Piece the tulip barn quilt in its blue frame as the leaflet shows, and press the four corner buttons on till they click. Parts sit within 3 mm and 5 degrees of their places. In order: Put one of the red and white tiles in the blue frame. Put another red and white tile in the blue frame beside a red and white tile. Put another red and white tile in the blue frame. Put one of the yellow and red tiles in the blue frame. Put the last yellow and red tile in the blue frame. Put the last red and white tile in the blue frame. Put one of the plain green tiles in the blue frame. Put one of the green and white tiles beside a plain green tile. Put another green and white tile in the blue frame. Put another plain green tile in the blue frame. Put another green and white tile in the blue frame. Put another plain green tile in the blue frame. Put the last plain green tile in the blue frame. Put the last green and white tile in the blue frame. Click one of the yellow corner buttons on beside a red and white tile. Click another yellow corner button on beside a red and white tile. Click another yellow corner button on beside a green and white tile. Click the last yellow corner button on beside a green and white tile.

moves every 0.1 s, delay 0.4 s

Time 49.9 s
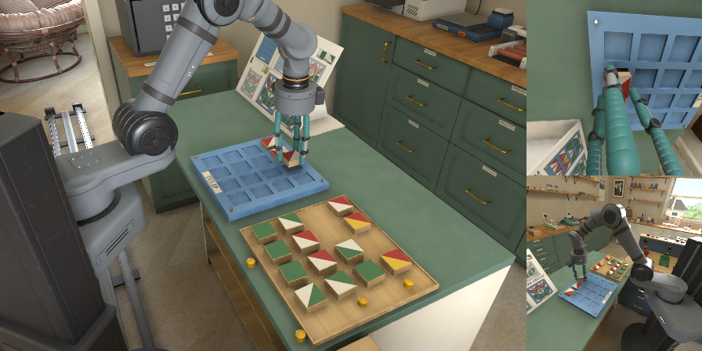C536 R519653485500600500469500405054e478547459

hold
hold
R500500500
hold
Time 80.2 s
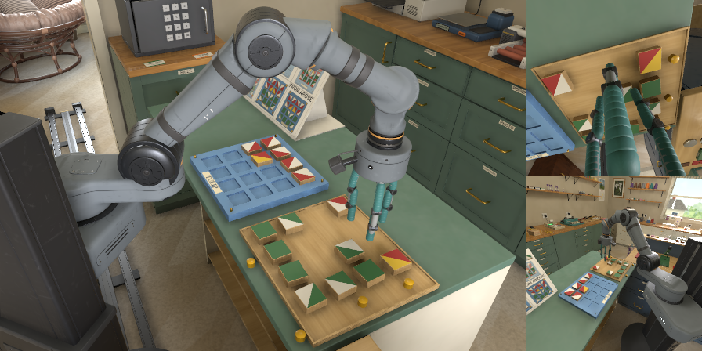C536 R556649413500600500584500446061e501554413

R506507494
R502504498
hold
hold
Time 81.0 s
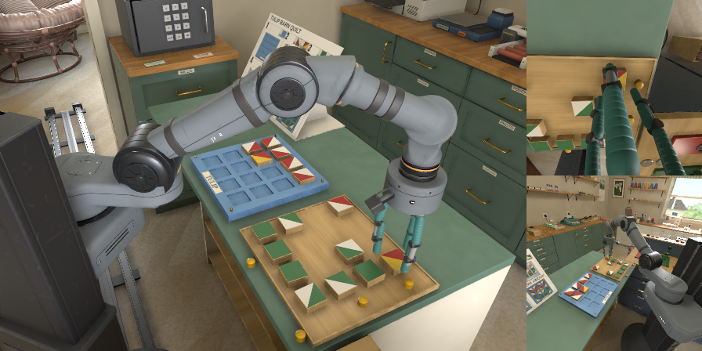C536 R567654398500600500595500467061e510566403

R500503501
R499507502
R499510502
R499511501
R500508500
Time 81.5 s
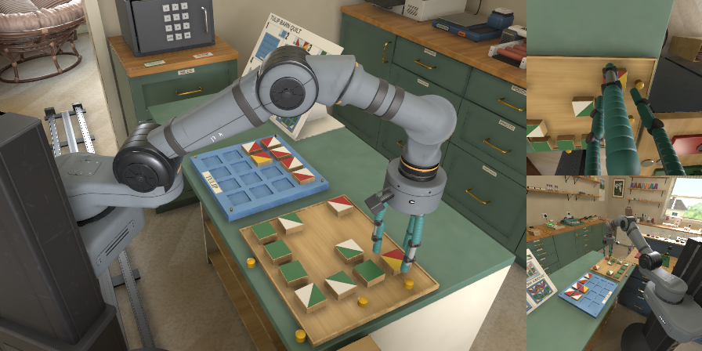C536 R567654399500600500594500467061e510565403

R500504499500500500483
hold
R500500500
hold
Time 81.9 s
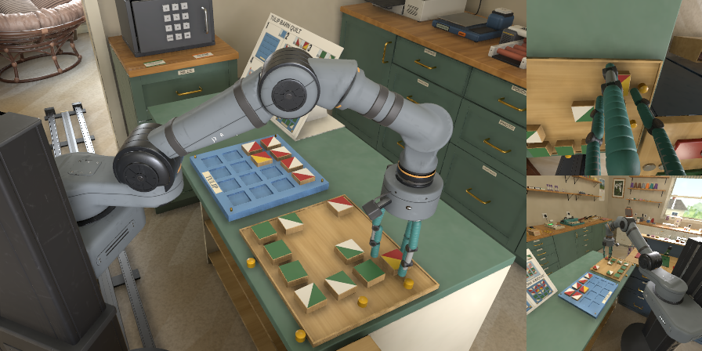C536 R566659399500600500594500467061e510566403

hold
hold
R500498500
R500489500
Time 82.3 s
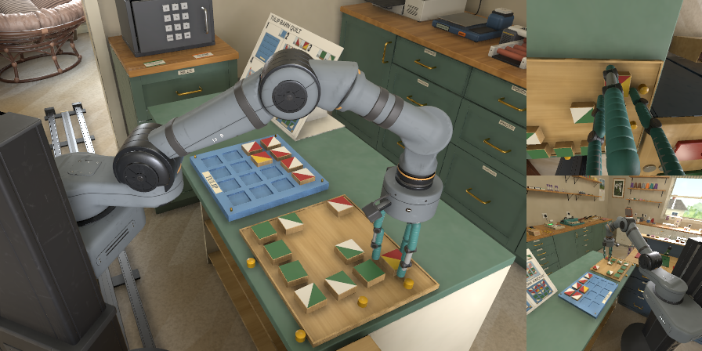C536 R566659399500600500594500467054e511567403

R499480501
R495480505500503501500
R491485512500507501500
R483490523500512500500
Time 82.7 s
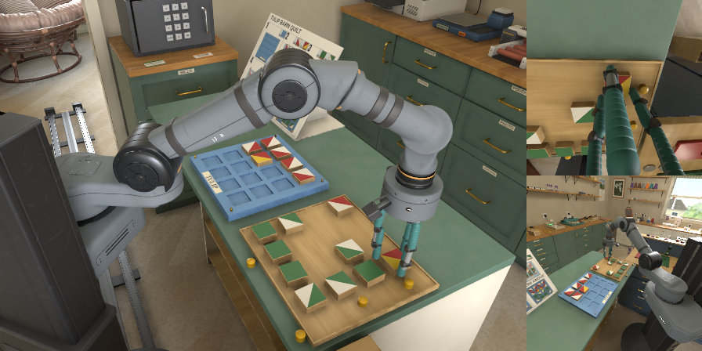C536 R566658399500600500594500467054e511567403

R475492533500518500500
R470494539499522501500
R467497543500524501500
R467499544500524501500
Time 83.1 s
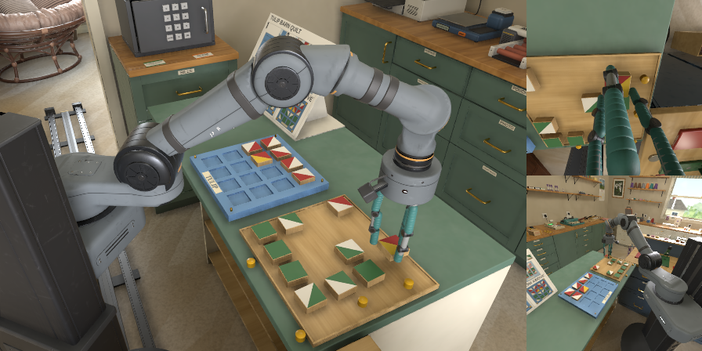C536 R564651403500600500592500460054e508562405

R466499543500525501500e479484524
R466499543500525501500
R467500543501524501500
R467500544501524501500
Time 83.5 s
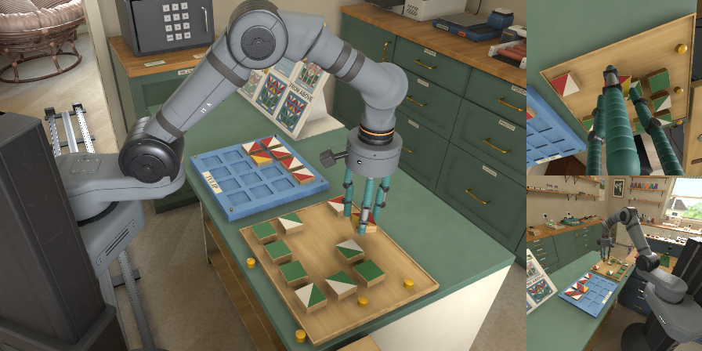C536 R550649421501600500573499432054e498551416

R467500544500525501500
R466500544500525501500
R466500544500525501500
R467500543500524501500
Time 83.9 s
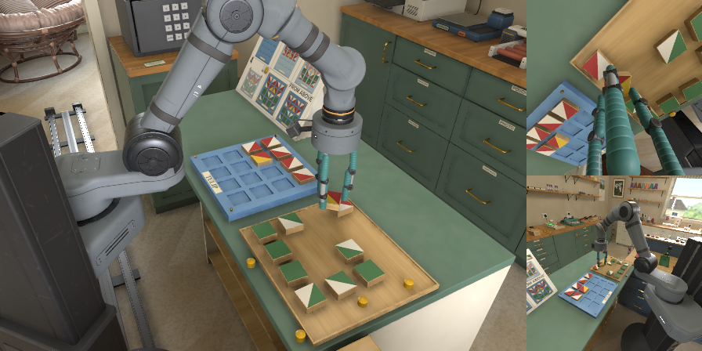C536 R536649440501600500543500410054e488544427

R467501542500524501500
R469502541500523500500
R473503537500520500500
R480505526501515500500
